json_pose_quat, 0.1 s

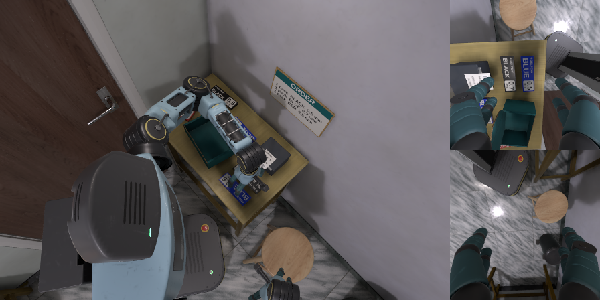R 354 -201 171, 0 0 -100, 88 48 0, 112, tips 19 -66 131, 19 66 131, -19 66 131, -19 -66 131. L 347 162 204, 0 0 -100, -88 -48 1, 95, tips 19 55 131, 19 -56 131, -19 -56 131, -19 56 131. Base. Camera 225 -112 1161, 7 39 -92, 98 -18 0
{"right": {"position": [0.354, -0.201, 0.171], "rotation": [0.000, 0.511, 0.860, 0.000], "gripper": 0.112, "thumb": [0.019, -0.066, 0.131], "index": [0.019, 0.066, 0.131], "middle": [-0.019, 0.066, 0.131], "ring": [-0.019, -0.066, 0.131]}, "left": {"position": [0.347, 0.162, 0.204], "rotation": [0.003, 0.861, -0.509, -0.001], "gripper": 0.095, "thumb": [0.019, 0.055, 0.131], "index": [0.019, -0.056, 0.131], "middle": [-0.019, -0.056, 0.131], "ring": [-0.019, 0.056, 0.131]}, "base": [0.000, 0.000, 0.000]}

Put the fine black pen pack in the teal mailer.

{"left": {"position": [0.381, 0.219, 0.210], "rotation": [0.003, 0.865, -0.501, -0.001], "gripper": 0.076, "thumb": [0.019, 0.044, 0.131], "index": [0.019, -0.045, 0.131], "middle": [-0.019, -0.045, 0.132], "ring": [-0.019, 0.045, 0.131]}}
